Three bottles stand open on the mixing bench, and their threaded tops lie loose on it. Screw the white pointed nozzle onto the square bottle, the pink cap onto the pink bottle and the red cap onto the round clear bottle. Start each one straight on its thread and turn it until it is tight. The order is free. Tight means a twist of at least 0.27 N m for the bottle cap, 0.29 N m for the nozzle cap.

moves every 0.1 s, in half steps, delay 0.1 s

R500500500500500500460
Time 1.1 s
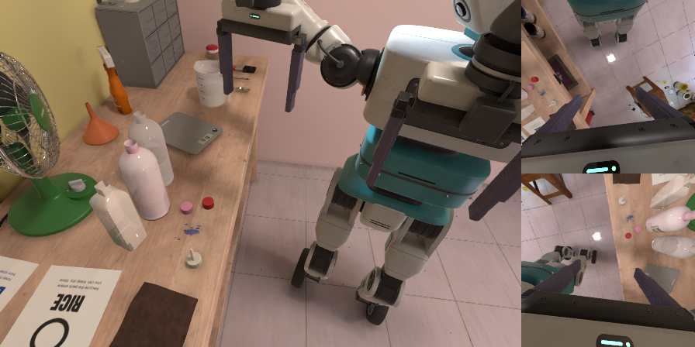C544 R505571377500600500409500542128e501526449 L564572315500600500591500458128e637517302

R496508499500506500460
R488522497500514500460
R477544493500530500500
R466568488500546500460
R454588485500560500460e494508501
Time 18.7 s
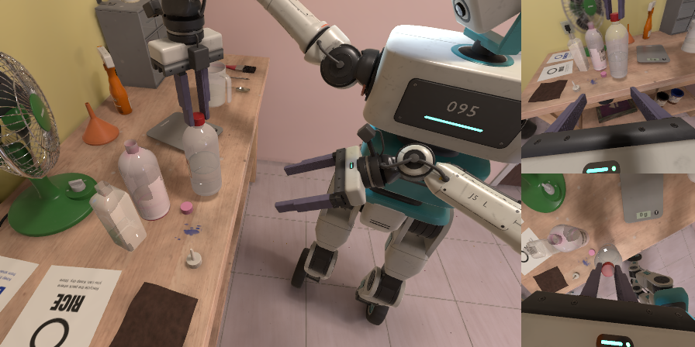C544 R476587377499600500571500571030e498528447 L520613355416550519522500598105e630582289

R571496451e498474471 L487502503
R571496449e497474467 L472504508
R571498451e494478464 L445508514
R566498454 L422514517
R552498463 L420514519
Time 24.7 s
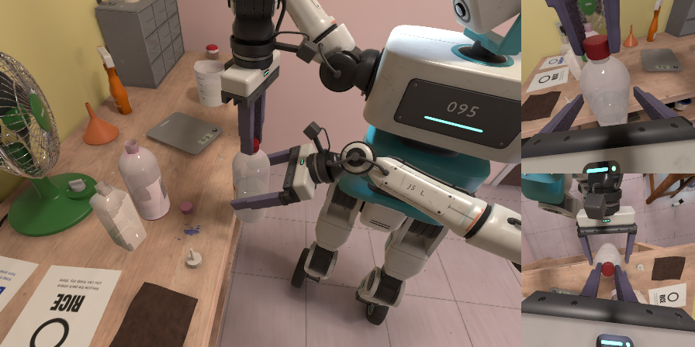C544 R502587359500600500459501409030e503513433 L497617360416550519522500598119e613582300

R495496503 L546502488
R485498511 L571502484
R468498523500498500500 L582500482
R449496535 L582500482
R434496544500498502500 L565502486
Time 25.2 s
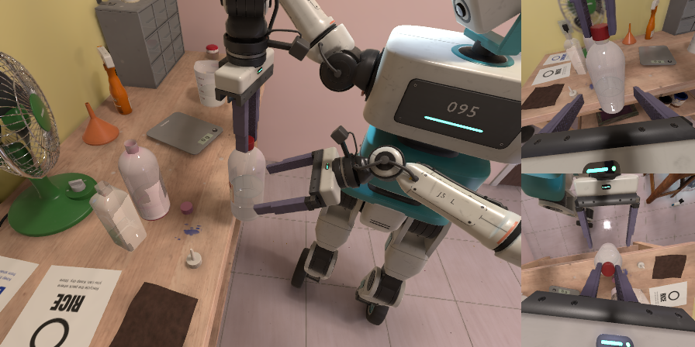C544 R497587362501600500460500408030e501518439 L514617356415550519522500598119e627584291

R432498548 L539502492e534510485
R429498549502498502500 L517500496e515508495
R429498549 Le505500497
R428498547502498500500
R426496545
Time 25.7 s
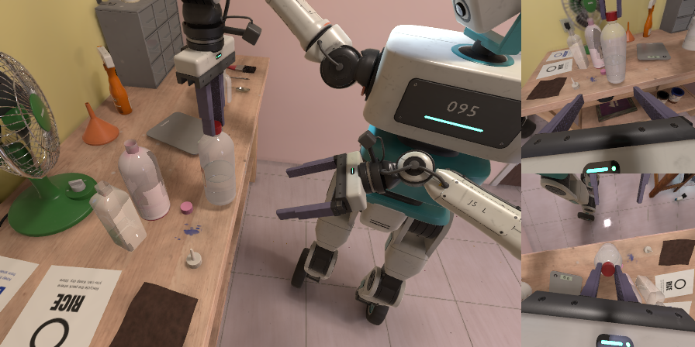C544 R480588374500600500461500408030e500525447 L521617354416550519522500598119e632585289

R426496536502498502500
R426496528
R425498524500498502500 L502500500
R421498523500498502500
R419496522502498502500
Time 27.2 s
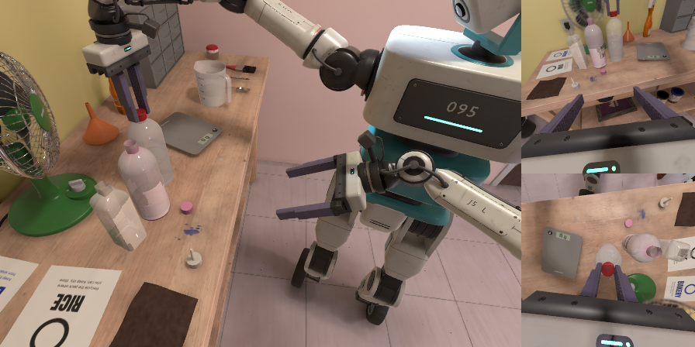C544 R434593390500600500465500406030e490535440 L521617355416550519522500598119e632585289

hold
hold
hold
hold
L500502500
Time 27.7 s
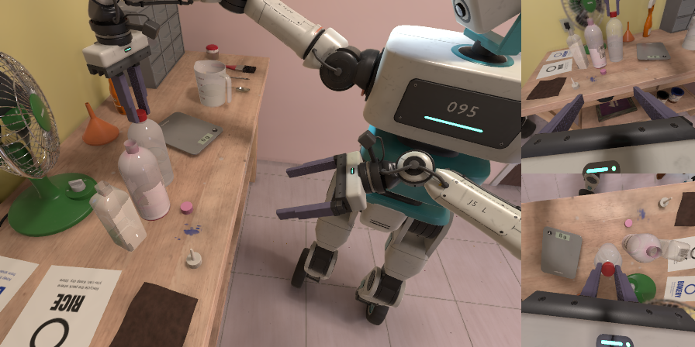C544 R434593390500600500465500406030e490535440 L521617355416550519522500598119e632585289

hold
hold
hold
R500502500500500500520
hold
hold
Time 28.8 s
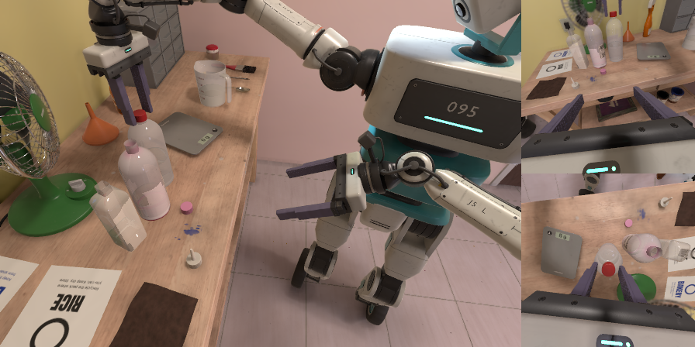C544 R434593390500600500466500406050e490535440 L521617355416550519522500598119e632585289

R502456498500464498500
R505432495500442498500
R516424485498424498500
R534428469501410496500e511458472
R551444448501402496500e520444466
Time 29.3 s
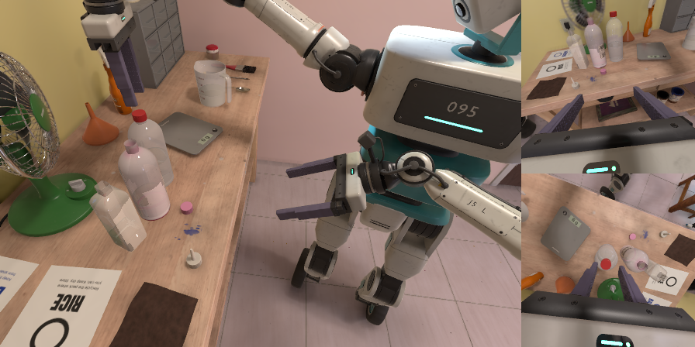C544 R437578388502600500516500401050e490530436 L521617355416550519522500598119e632585289

R568464427501400496500e519452470
R578482419503398497500
R576496421503398497500
R562516434501402496500
R546540453500406498500
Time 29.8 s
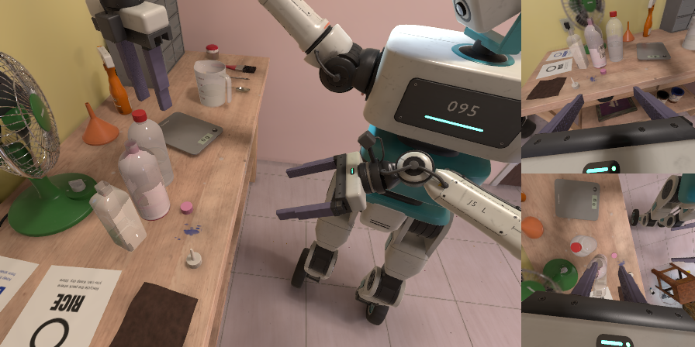C544 R456571368502600506590501457050e494520427 L521617355416550519522500598119e632585289

R527572473500408498500
R509600488502406498500
R499616496502402498500
R498620500502402500500
R498620500502402502500
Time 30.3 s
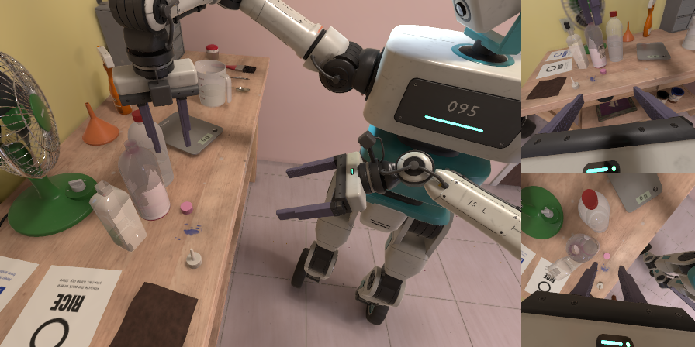C544 R460599363495600508584500554050e486534430 L521617354416550519522500598119e632585289

R496620499502402502500
R496616499502406502500
R498604498502414502500e487580520
R501580496502432502500
R500554498500456502500
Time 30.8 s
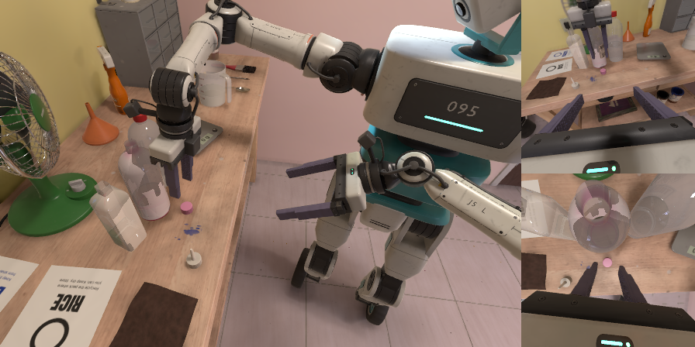C544 R460629363488599502517500599050e482554434 L521617355416550519522500598119e632585289

R500528500500476502500e501512506
R500510500500490500500e500492498
Re500492498
hold
hold
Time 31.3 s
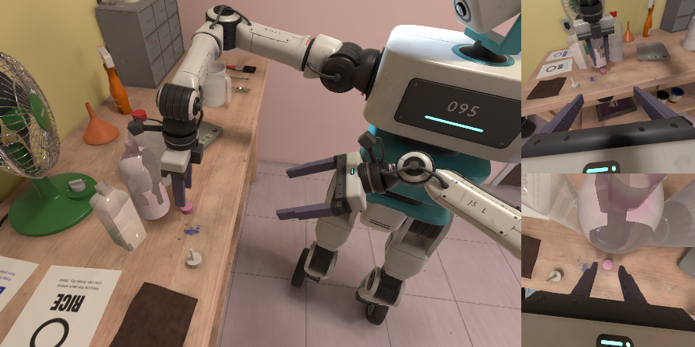C544 R460632362488599501506500600050e482556435 L521617355416550519522500598119e632585289

R500510500
R500524500
R500542500e497502493
R500550500e497490487
R500544500
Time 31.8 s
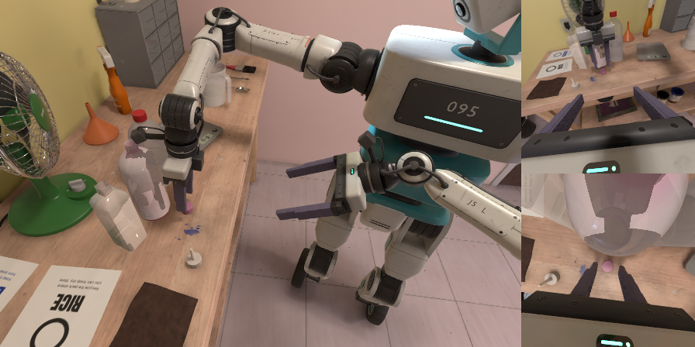C544 R460639363488599501506500600050e481557435 L521617355416550519522500598119e632585289

R500532498
R500522498
R500512500
R498504500
hold
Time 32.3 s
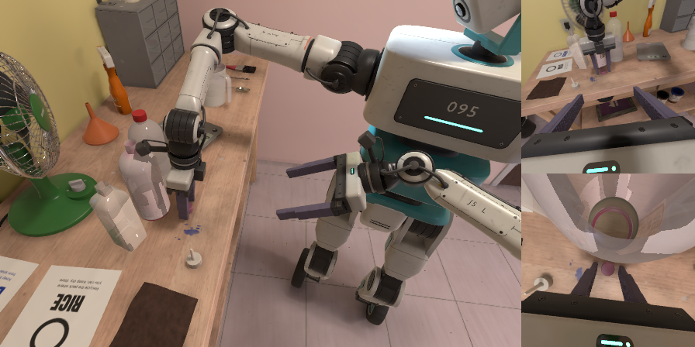C544 R460646363488599501506500600050e481557433 L521617355416550519522500598119e632585289

hold
R500500500500500500475
hold
hold
hold
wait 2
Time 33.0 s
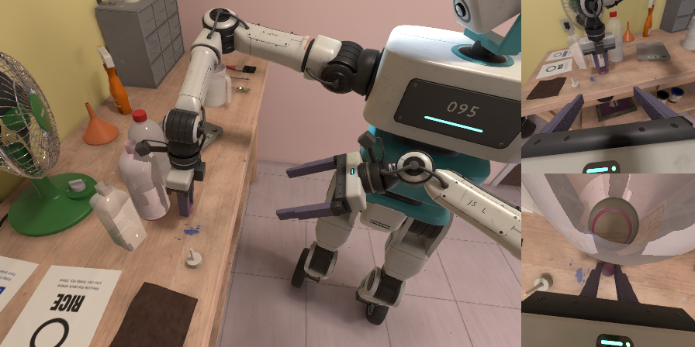C544 R460646363488599501506500600030e481557433 L521617355416550519522500598119e632585289

R500500500500500500492
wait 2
R500488498500498500500 L494498492500500500486
R500472498500494500500 L486496480
R500444500500490500500e508470510 L472492463
R502418500500484500500 L459488447
R502398500500480500500 L458484443500502500500
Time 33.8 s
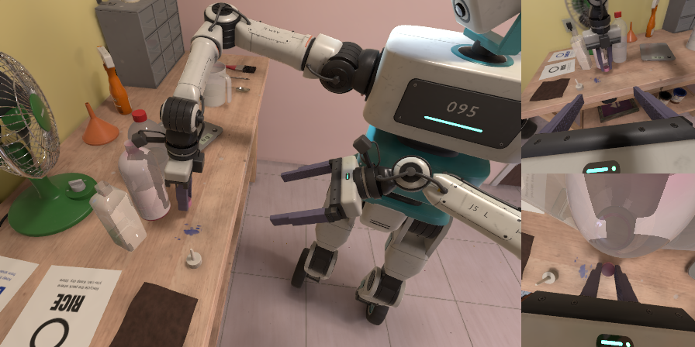C544 R460637362487599500500501600030e481554434 L516616349416550519522500598111e632582288

R502392502502478498500 L462486450
R500388502502478498500 L473490465
R498388500500478500500 L484494480
R496386499500476500500 L492498490
R490388500502476500500
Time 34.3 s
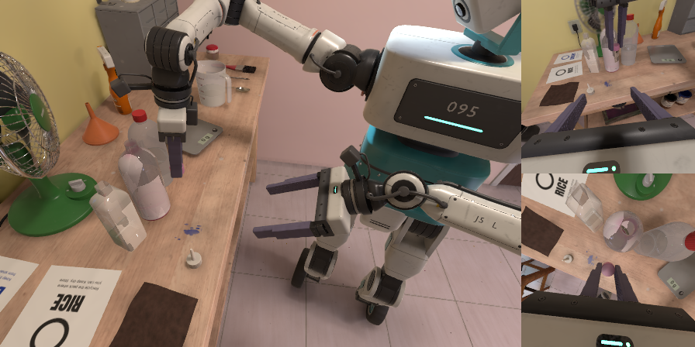C544 R460606362488599497479501598030e486541437 L509613338416550520523500597105e630573287

R472408498502476500500
R449430497500476500500
R427456496500478500500 L500500500
R417474495500482500500
R423486495500486502500
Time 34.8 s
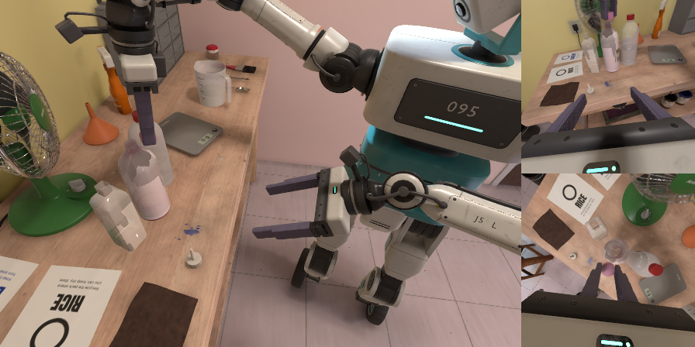C544 R447586361490599495458500591030e488532432 L509613338416550520523500597105e630573287

R435492495500490502500
R457496498500494502500
R480498499
hold
hold
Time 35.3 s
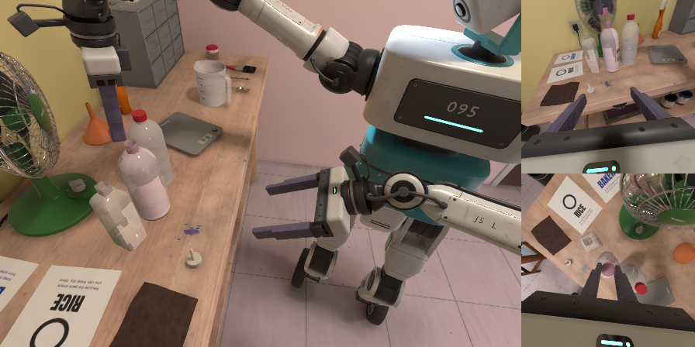C544 R435584361490599494452500588030e487530424 L509613338416550520523500597105e630573287

hold
R503504503500502500500
R509508504500504500500
R515512507500506500500
R516516510500506500500
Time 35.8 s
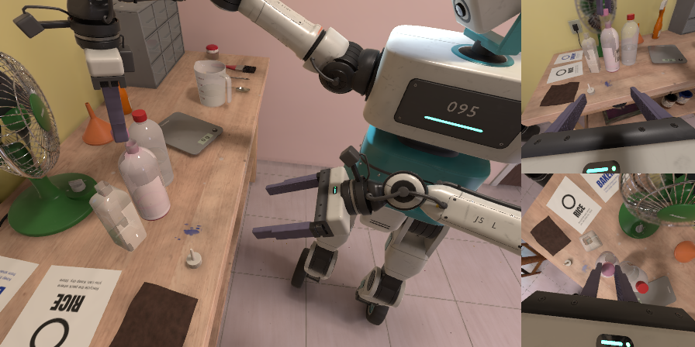C544 R437586362489599494454500589030e487531426 L509613338416550520523500597105e630573287

R511514507500504500500
R505512503
R502512500
R500512500
R500514500
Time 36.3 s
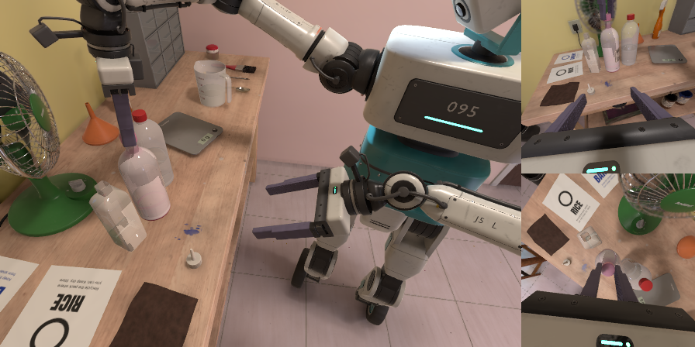C544 R438589362489599495456500590030e486533428 L509613338416550520523500597105e630573287

R500516500
R500514500
R500510500
hold
hold
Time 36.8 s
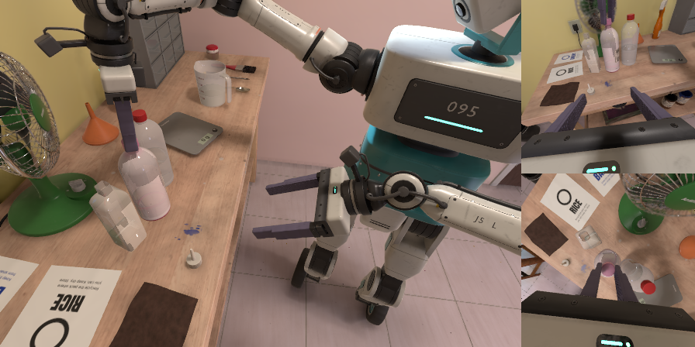C544 R438592362489599494456500590030e486534429 L509613338416550520523500597105e630573287

R500508500500522500500
R500514500500546500500
R500514500500564498500
R500514500500578498500
R500516502500584500500
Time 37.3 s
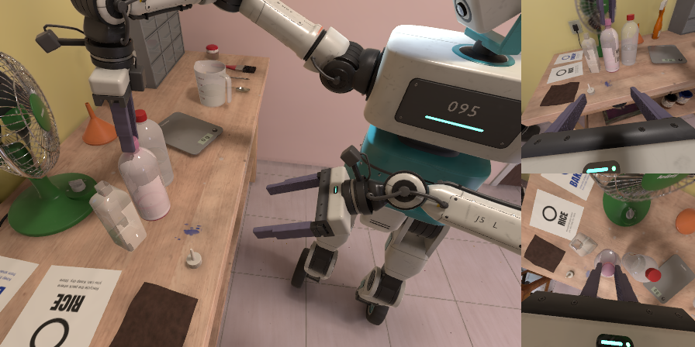C544 R438592362487599500500500600030e487530425 L509613338416550520523500597105e630573287

R500514500500584500500
R500514502500584498500
R500516502500584498500
R500514502500584500500
R500514500500586500500
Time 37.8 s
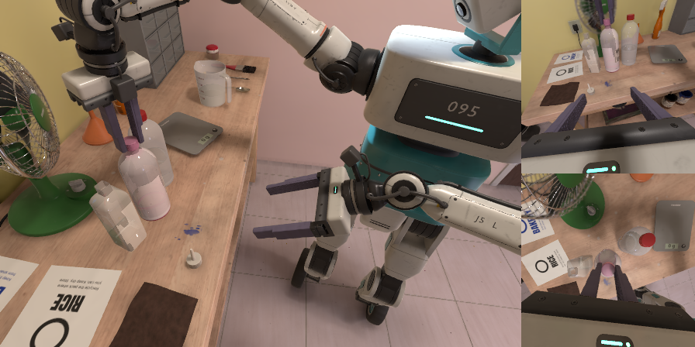C544 R438592363490599508565500576030e488525419 L509613338416550519523500597105e630573287

R500514500500586498500
R500514502500584498500
R500514502500584500500
R500514500500584500500
R500514500500584500500
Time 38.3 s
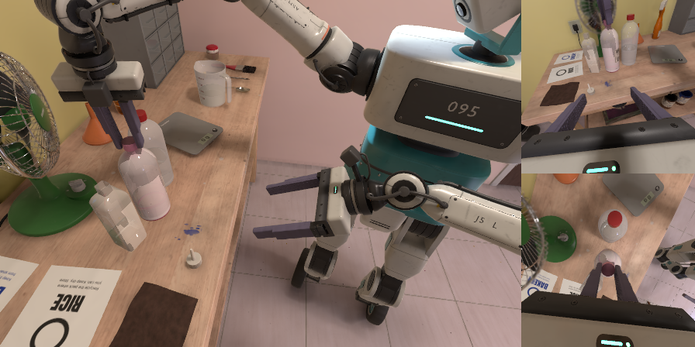C544 R438592363500599512600500498030e490522409 L509613338416550520523500597105e630573287

R500514500500586500500
R502514500500586498500
R500514500500584498500
R500514500500584500500
R502514500500584500500
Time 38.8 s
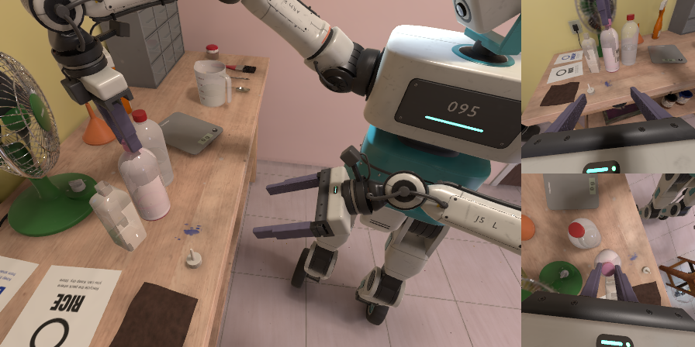C544 R438592363508599509574500432030e490521405 L509613338416550520523500597105e630573287

R502510500500584500500
R500506500500584498500
R500504500500572498500
R500502500500554500512
R502502500500530500500
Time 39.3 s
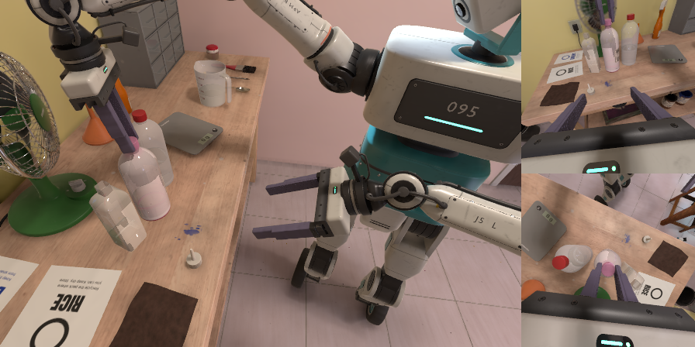C544 R439592362512599501506500400030e491520406 L509613338416550520523500597105e630573287

hold
R500502500
hold
hold
R500500500500496500500
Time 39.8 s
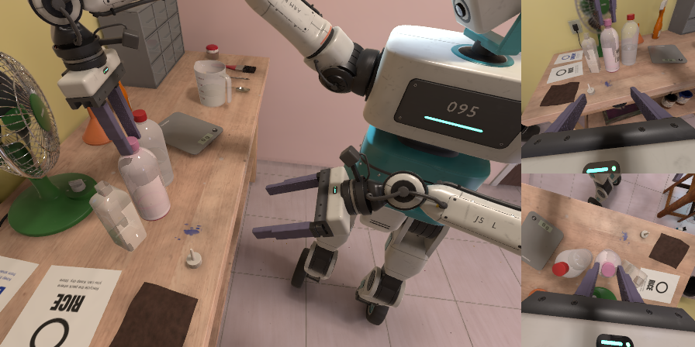C544 R439593363512599500502500400042e491520406 L509613338416550520523500597105e630573287

R500500500500472502500
R500498500499446504500
R500498500499424506500
R500500500497412505500
R500500500497408503500
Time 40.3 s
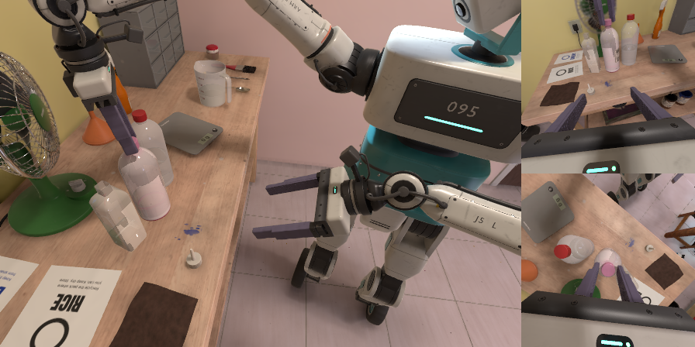C544 R439592363507600504554500416042e491520408 L509613338416550520523500597105e630573287

R498500500497408503500
R500502500495406503500
R500502500493406503500
R498500500493408503500
R500500500494408501500
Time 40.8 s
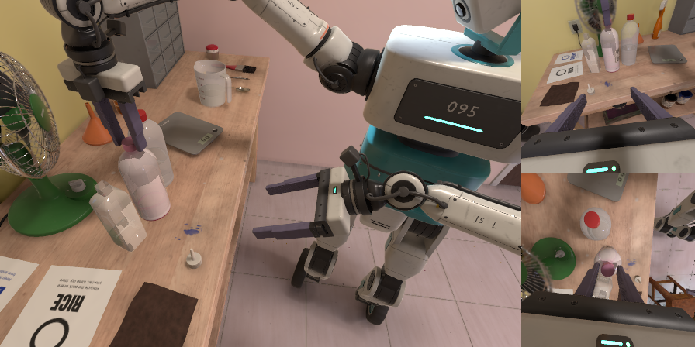C544 R438593363501600503598500480042e490522414 L509613338416550520523500597105e630573287

R500502500496406499500
R500502500496406499500
R500500500498406498500
R500500500500406498500
R500500500500408500500
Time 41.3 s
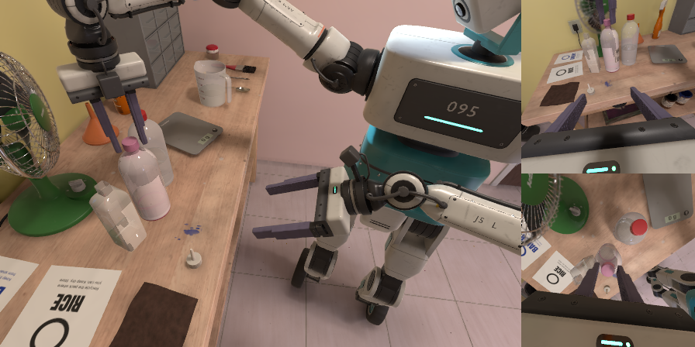C544 R438593363500600500576500564042e487527420 L509613338416550520523500597105e630573287

R502500500500408500500
R500500500500406500500
R500502500500406500500
R500502500500406500500
R500500500500410500500
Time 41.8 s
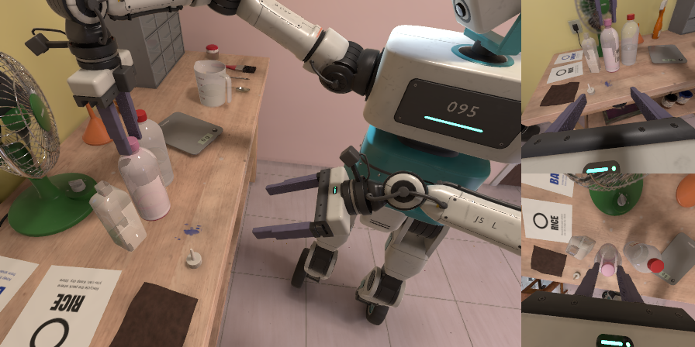C544 R438593363500600500489500599042e485532421 L509613338416550520523500597105e630573287

R500500500500426500500
R500500500500448500484
R500500500502472500500
hold
hold
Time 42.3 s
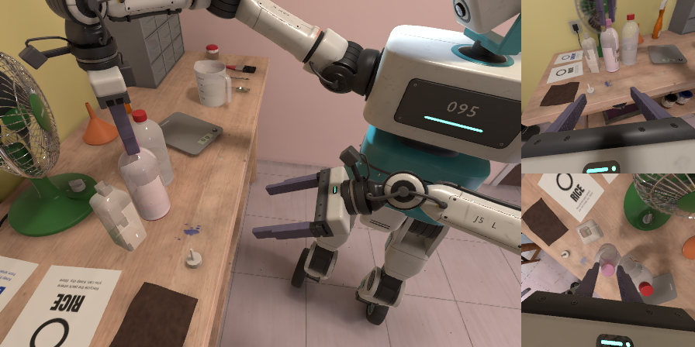C544 R438593363500600500449500586042e485533421 L509613338416550520523500597105e630573287

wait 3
R500500500500500500494
hold
hold
R500496500
R500490500
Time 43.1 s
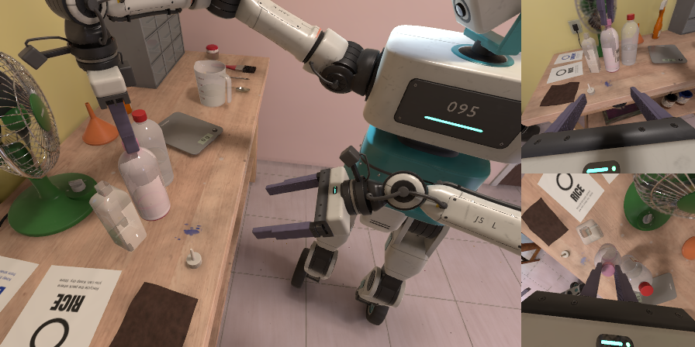C544 R438593363500600500449500586030e485533421 L509613338416550520523500597105e630573287

R500480500
R504472499
R516472493
R531476489
R552484479498498500500
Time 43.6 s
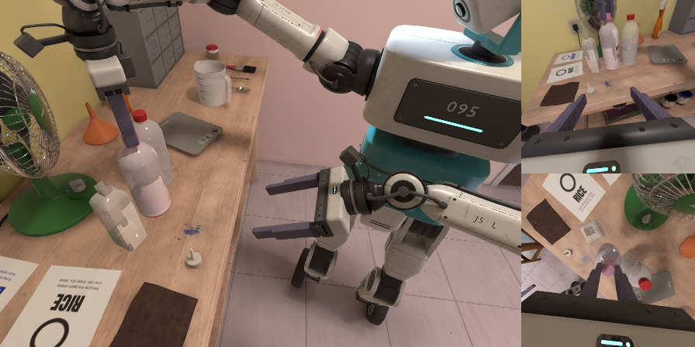C544 R442587361500600500449499586030e486530421 L509613338416550520523500597105e630573287

R570494473
R579498471500496498500
R581498469500496498500
R583498468
R585496468498498500500 L500500502
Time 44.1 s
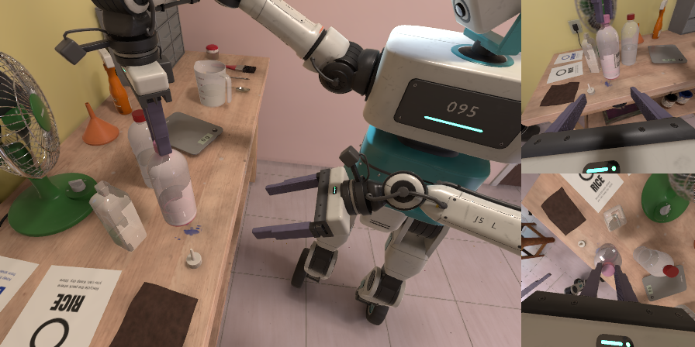C544 R463587353499600500447499585030e488527423 L509613338416550520523500597105e630573287

R583496468498496498500 L489502504
R581498469 L472504506
R579500469500498498500 L446510512
R574498472500498500500 L424512519
R561498477 L419512520e436508545
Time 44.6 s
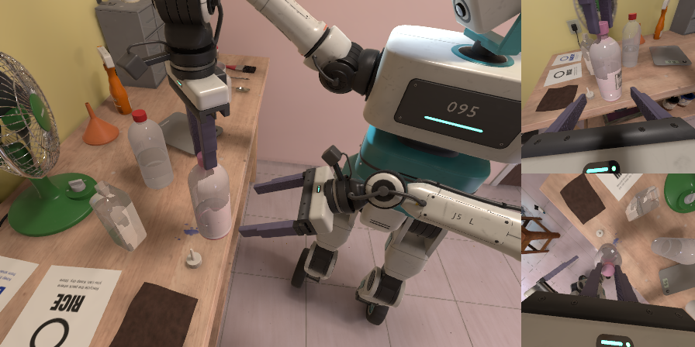C544 R483587345500600501445499584030e491522421 L500615340416551520523500597105e624573290

R545498484498498498500 L429510516e440508546
R525496491 L450506511e462502532
R507498497 L474502506e477500519
L489502502e494504507
Le502502500
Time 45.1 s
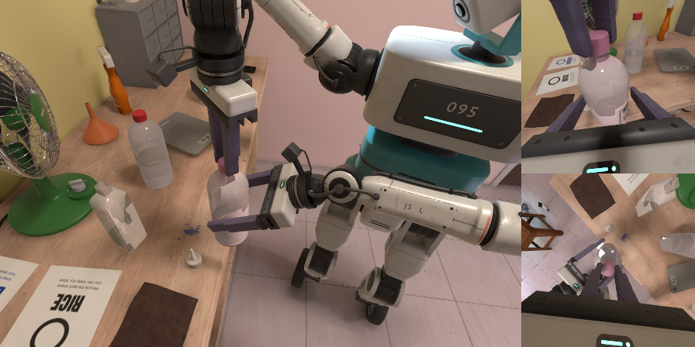C544 R491586343500600500444500583030e493519418 L486617344416551520523500597105e611573300

hold
R500498500 L500498500500500500483
hold
hold
hold
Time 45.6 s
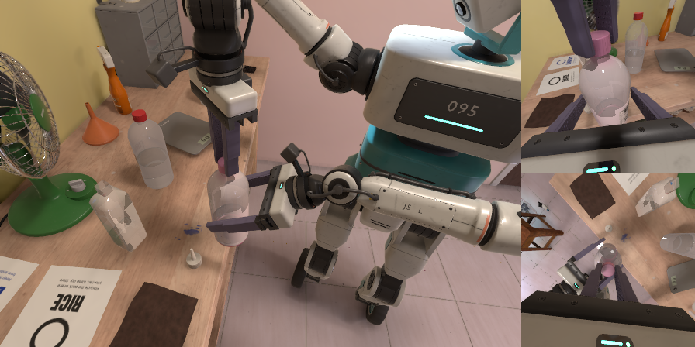C544 R491586342500600500444500583030e492519418 L486617344416550520523500597088e611573300

hold
hold
L502500502500500502482
hold
L500500500500500500500
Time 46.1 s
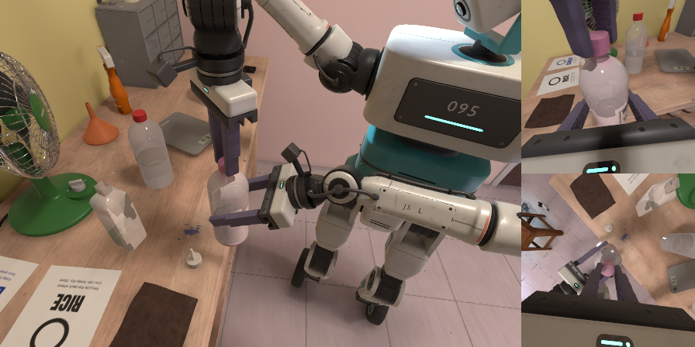C544 R491587343500600500444500583030e492519418 L486617344416550520523500597077e611574300

hold
hold
hold
R500498500500526502500 L500500500500500500505
R500498500500556500500
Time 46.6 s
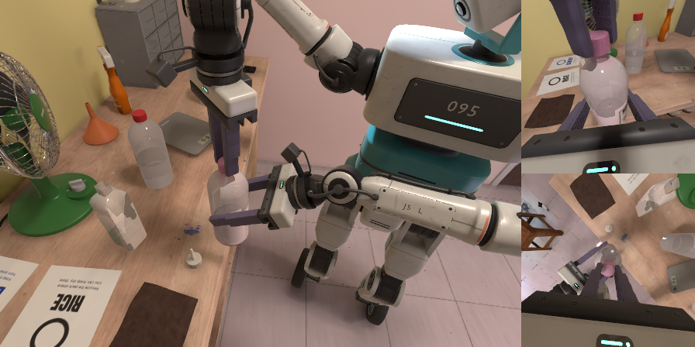C544 R491587342500600500451500587030e493518418 L485617344416550520523500597077e611573300

R500498500500582500500 L502500500
R500498500500598502500
R500498500500604502500e517482498
R500498500500606500500e511490496
R498498500500608500500e504496499
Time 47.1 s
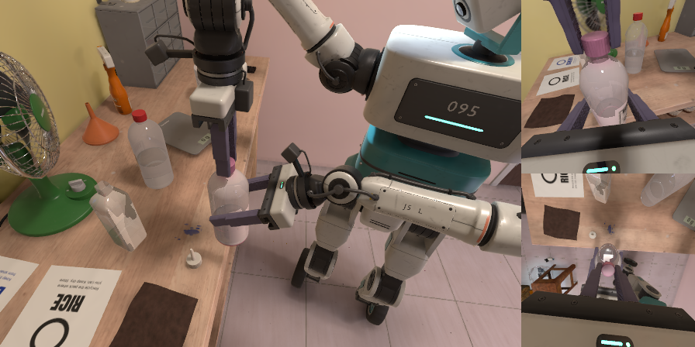C544 R491587342501600500538500592030e497513417 L486617344416550520523500597077e611574300

R500498500500608502500e498502500
R500498500500606502500e502498500
R500500500500606502500e502498498
R500498500500606502500e498500500
R500498500500606502500e502496498
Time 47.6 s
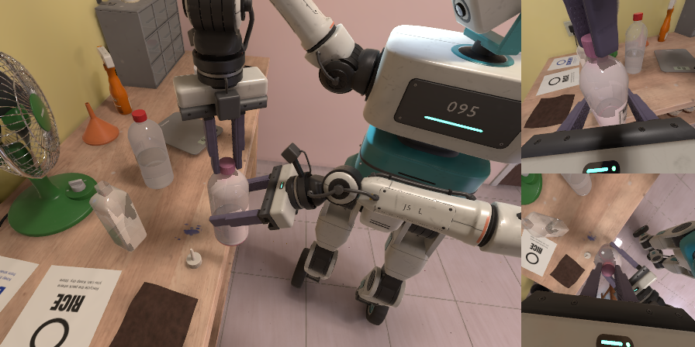C544 R491587342500600500597500525030e497513417 L486617344415550520523500597077e611574300

R500500502500608502500e504496499
R500500500500608502500e500502498
R500498500500606502500e498500498
R500498500502606500500e500498498
R500500502500606500500e502498498
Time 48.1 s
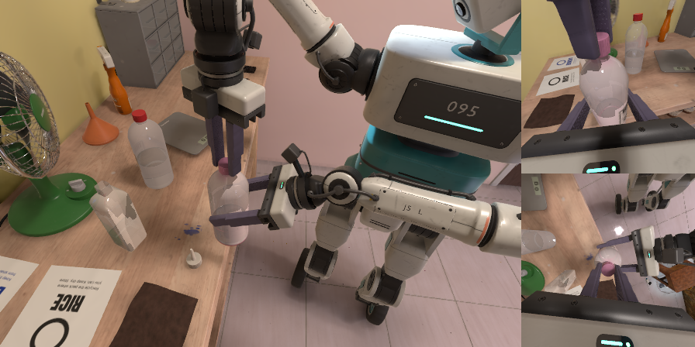C544 R491587342500600500572500431030e497513417 L486617344415550520523500597077e611574300

R500500500500606502500e502498498
R500498500502608502500e501498496
R500498500502606500500e501498496
R500498500500594500500e504496499
R500498502500578502500e504496499 L500500500
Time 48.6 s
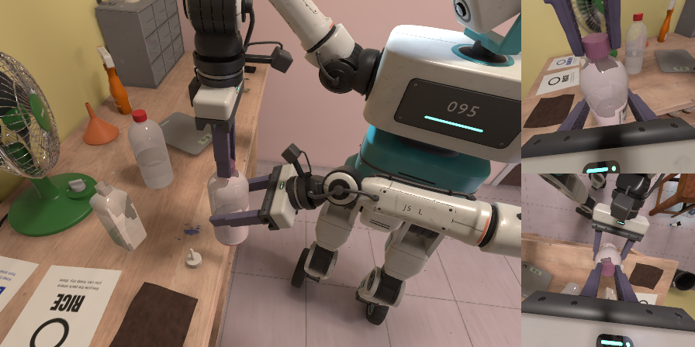C544 R491587342500600500481500402030e497513417 L486617344416550520523499597077e611574300

R500498502502560500500e498502500
R500498500502546500500
R500500500502534500500
R500498498500524500500
R500496500500516500500
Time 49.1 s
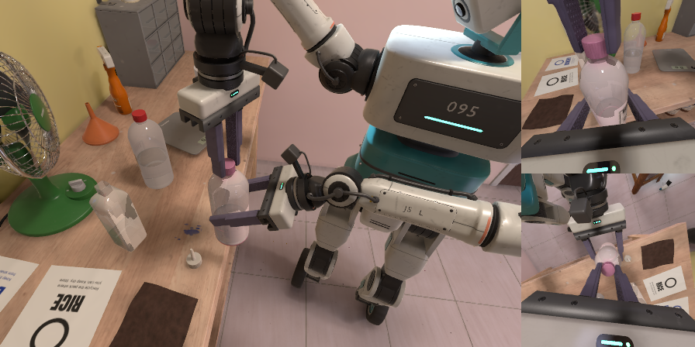C544 R491587342500600501440500420030e498512417 L486617344416550522525499597077e611573300

R500498500
hold
hold
L498500498500496500540
L498500498500496500540
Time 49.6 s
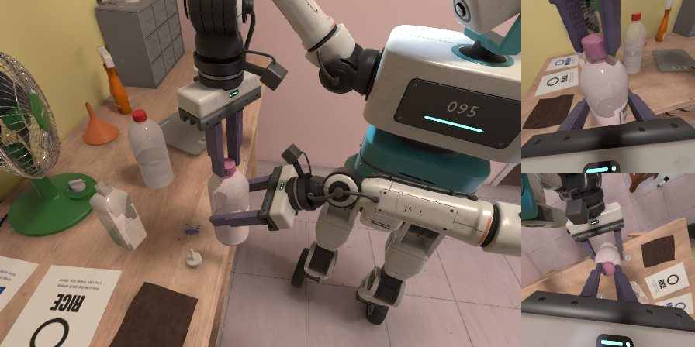C544 R491587343499600501437500422030e498512416 L486617344416550521524499597077e611573300

L498500498498496500540
R500498500498506500500 L498498498498496500540
L500498500500498500521
L500500500
L502502498
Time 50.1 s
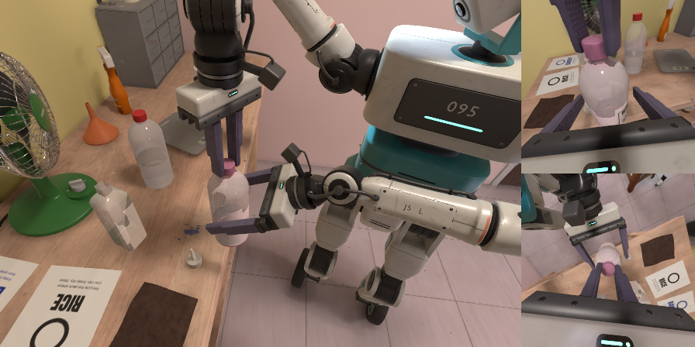C544 R491587342500600500435500424030e498512417 L486617344416550520523500597117e611573300

R500498500500498500500 L515500495
L533500491
R489498504 L557500484
R473498510 L578500481
R452498520 L584500482
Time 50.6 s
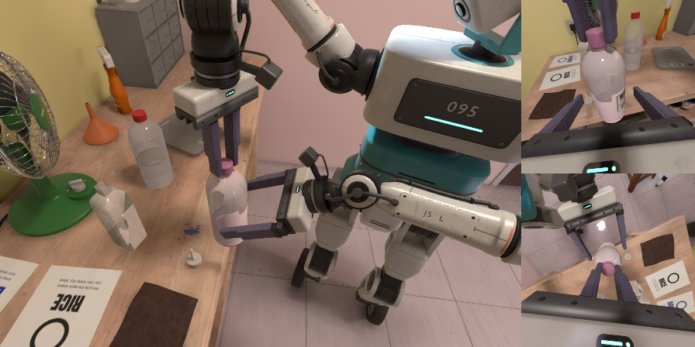C544 R489588343500600500436500423030e498512417 L495617341416550520523500597120e617574295

R435498526 L575500484500500500500
R425498530 L552500489
R421498531 L528502494
R421498531e481526512 L511502498
R421498531
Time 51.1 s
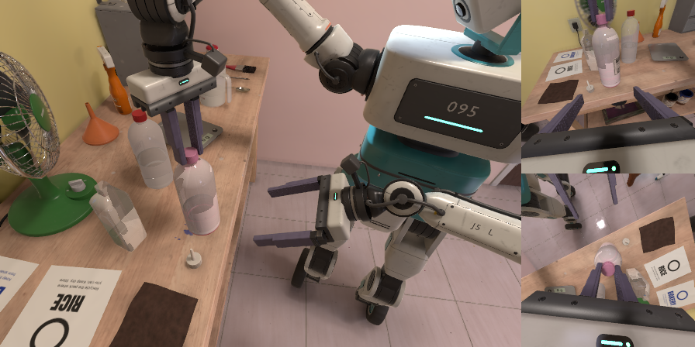C544 R468587351500600500436500423030e493519422 L510617338415550520523500597120e632576287

R423500530
R428498529
R426498528
R426500528
R433502526
